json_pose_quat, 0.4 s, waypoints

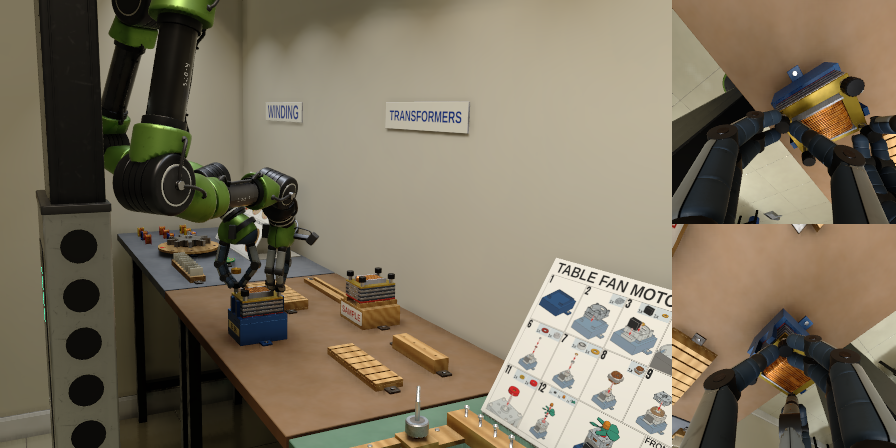R 305 -30 949, -5 3 -100, -64 -77 1, 7, tips 0 -14 145, 12 12 147, -12 10 147. L 225 32 949, -4 -3 -100, 79 -61 -2, 8, tips 0 14 145, 12 -11 146, -12 -10 147. Base. Camera -217 -1375 1340, 44 88 -17, 90 -44 2
{"right": {"position": [0.305, -0.030, 0.949], "rotation": [0.004, -0.940, 0.340, 0.030], "gripper": 0.007, "thumb": [0.000, -0.014, 0.145], "index": [0.012, 0.012, 0.147], "middle": [-0.012, 0.010, 0.147]}, "left": {"position": [0.225, 0.032, 0.949], "rotation": [0.003, 0.898, 0.440, -0.025], "gripper": 0.008, "thumb": [0.000, 0.014, 0.145], "index": [0.012, -0.011, 0.146], "middle": [-0.012, -0.010, 0.147]}, "base": [0.000, 0.000, 0.000]}

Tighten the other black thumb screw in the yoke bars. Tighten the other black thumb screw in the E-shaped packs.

{"right": {"position": [0.304, -0.029, 0.950], "rotation": [-0.001, -0.989, 0.143, 0.028], "gripper": 0.015, "thumb": [0.000, -0.018, 0.146], "index": [0.012, 0.016, 0.147], "middle": [-0.012, 0.015, 0.147]}, "left": {"rotation": [0.009, 0.791, 0.611, -0.024], "gripper": 0.015, "thumb": [0.000, 0.018, 0.146], "index": [0.012, -0.015, 0.147], "middle": [-0.012, -0.014, 0.147]}}
